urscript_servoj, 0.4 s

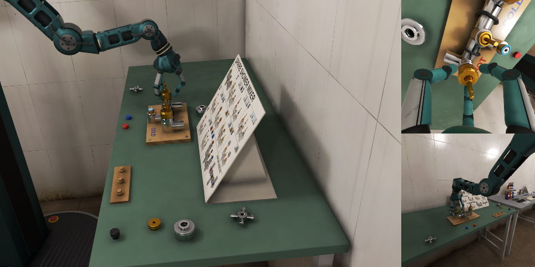R joints -20 29 70 -7 -67 -166, 549 160 944, -14 -2 -99, -98 -12 14, 50, tips 0 -33 152, 29 17 152, -28 16 152. Torso joints 827. Base. Camera 871 -1159 1544, -13 86 -50, 99 12 -5
servoj([-0.3458, 0.4984, 1.2200, -0.1292, -1.1736, -2.8971])
rq_move(169)
set_thumb([0.000, -0.033, 0.152])
set_index([0.029, 0.017, 0.152])
set_middle([-0.028, 0.016, 0.152])
set_torso([0.827])
set_base([0.000, 0.000, 0.0000])

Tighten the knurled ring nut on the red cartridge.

servoj([-0.3498, 0.4970, 1.2230, -0.1514, -1.1805, -2.8547])
rq_move(190)
set_thumb([0.000, -0.027, 0.152])
set_index([0.023, 0.013, 0.152])
set_middle([-0.022, 0.013, 0.152])
set_base([0.000, 0.000, -0.0002])
